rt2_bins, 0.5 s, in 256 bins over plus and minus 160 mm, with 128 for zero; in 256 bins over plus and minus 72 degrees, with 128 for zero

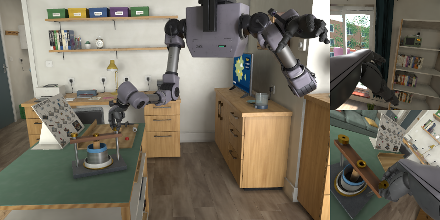R 434 -359 196, 0 0 -100, -37 -93 0, 21, tips 15 31 124, 22 66 125, 5 67 125, -12 43 56, -28 40 51. L 566 430 599, 79 -15 -59, -46 -78 -42, 96, tips 15 12 123, 26 -105 124, 5 -106 125, -16 -106 122, -40 -102 103. Base. Camera 1455 510 607, -84 -48 -24, -49 87 -2

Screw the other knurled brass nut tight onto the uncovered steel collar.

0 128 128 128 128 128 133 195 125 102 139 129 142 133 128 140 133 128 128 128 128 128 128 128 128 128 128 128 128 0 128 128 128 128 128 128 128 128 128 128 128 128 128 128 128 128 128 128
